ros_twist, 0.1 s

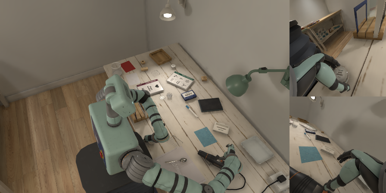R 597 -197 98, -3 42 -91, 83 51 21, 72, tips 13 -3 105, 17 82 105, 4 82 106. L 256 119 20, 26 25 -93, 88 -46 12, 50, tips 12 -4 105, 18 -67 106, 3 -66 105. Base. Camera -72 -748 1462, 23 64 -74, 92 -40 -6

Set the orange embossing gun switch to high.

right_twist: {linear: {x: 0.000, y: 0.000, z: 0.000}, angular: {x: 0.00, y: 0.00, z: 0.00}}
right_gripper: {position: 0.073}
right_thumb: {thumb_x: 0.000, thumb_y: 0.000, thumb_z: 0.000}
right_index: {index_x: 0.000, index_y: 0.000, index_z: 0.000}
right_middle: {middle_x: 0.000, middle_y: 0.000, middle_z: 0.000}
left_twist: {linear: {x: 0.000, y: 0.000, z: 0.000}, angular: {x: 0.00, y: 0.00, z: 0.00}}
left_gripper: {position: 0.064}
left_thumb: {thumb_x: 0.002, thumb_y: -0.021, thumb_z: 0.001}
left_index: {index_x: 0.000, index_y: 0.000, index_z: 0.000}
left_middle: {middle_x: 0.000, middle_y: 0.000, middle_z: 0.000}
cmd_vel: {linear: {x: 0.000, y: 0.000}, angular: {z: 0.00}}
